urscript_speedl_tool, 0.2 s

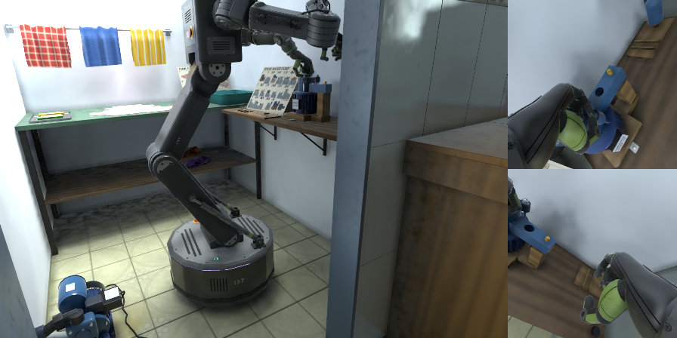R 322 -9 1333, 0 100 0, 87 0 50, 23, tips 17 21 106, 17 73 107, 6 44 74, -10 40 66, -21 39 60. L 244 63 1577, 0 100 1, -100 0 -4, 0, tips 19 -39 104, 19 -57 106, 7 -43 67, -10 -40 60, -21 -40 55. Base. Camera 1027, -1 32 95, 100 3 0

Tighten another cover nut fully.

speedl(in_tool([0.000, 0.000, 0.000, 0.00, 0.00, 0.00]), a=5) # right
rq_move(192) # right
set_thumb([0.000, 0.000, 0.000]) # right
set_index([0.000, 0.000, 0.000]) # right
set_middle([0.000, 0.000, 0.000]) # right
set_ring([0.000, 0.000, 0.000]) # right
set_little([0.000, 0.000, 0.000]) # right
speedl(in_tool([-0.001, -0.006, -0.005, 0.03, -0.02, 1.13]), a=5) # left
rq_move(255) # left
set_thumb([-0.006, 0.015, 0.013]) # left
set_index([-0.003, -0.008, 0.013]) # left
set_middle([0.000, 0.000, -0.009]) # left
set_ring([0.002, -0.004, -0.008]) # left
set_little([-0.003, -0.004, -0.005]) # left
set_base([0.000, 0.000, 0.00])
